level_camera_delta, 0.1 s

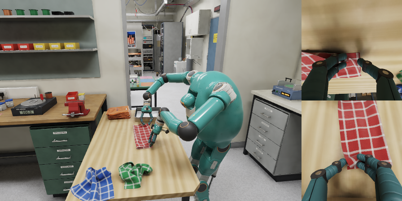R -48 640 1299, -3 87 -50, -99 -10 -11, 25, tips 0 -22 146, 12 20 147, -12 20 147. L -8 644 1009, -37 93 -3, -2 -4 -100, 25, tips 0 22 145, 12 -20 146, -12 -20 146. Base. Camera 668, -1 32 95, 100 2 0

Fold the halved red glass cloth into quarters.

R507497501502500498502t500499500i500501500m500502500 L505497500499504497503t500501500i500498500m500498500
